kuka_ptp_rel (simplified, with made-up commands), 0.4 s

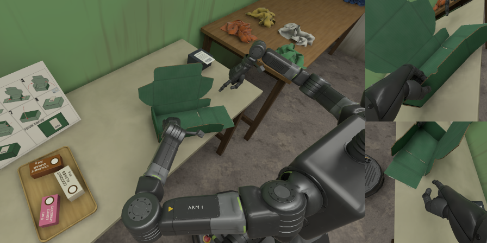R joints 68 35 -53 73 73 -89 -35, 550 -240 884, -15 -30 -94, 42 84 -34, 0, tips 39 84 86, 27 143 97, 5 40 64, -10 38 58, -21 38 54. L joints 66 59 -81 109 53 -42 28, 492 196 833, 9 -6 -99, -84 53 -10, 0, tips 16 -44 124, 21 -57 125, 4 -53 125, -13 -49 121, -28 -52 110. Torso joints 271. Base. Camera 63 534 1644, 46 -40 -79, -56 -83 10

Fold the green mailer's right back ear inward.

R: PTP_REL {A1 2.46, A2 -8.82, A3 -3.76, A4 -13.45, A5 -3.41, A6 1.63, A7 -7.51}
L: PTP_REL {A1 -0.04, A2 0.02, A3 0.04, A4 0.11, A5 -0.09, A6 -0.05, A7 0.10}
